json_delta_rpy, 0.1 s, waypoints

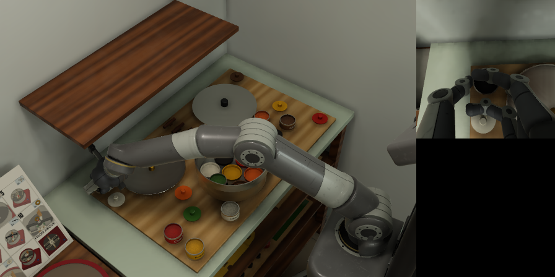R 864 187 51, 55 -12 -83, -25 -97 -3, 52, tips 0 -38 180, 30 -16 152, 0 38 183, -30 -23 134. Base. Camera 5 872 1321, 37 -58 -73, -86 -50 -4

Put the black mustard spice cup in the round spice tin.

{"arm": {"position": {"x": -0.7, "y": -2.7, "z": 4.0}, "rotation": {"roll": 0.1, "pitch": 0.1, "yaw": -0.1}, "grip": 0.25, "thumb": {"thumb_x": 0.0, "thumb_y": 8.1, "thumb_z": -1.4}, "index": {"index_x": 0.0, "index_y": 0.4, "index_z": 0.8}, "middle": {"middle_x": 0.0, "middle_y": -9.7, "middle_z": -1.2}, "ring": {"ring_x": 0.0, "ring_y": 0.2, "ring_z": 0.6}}, "base": {"forward": -0.1, "left": 0.0, "turn_left": -0.1}}
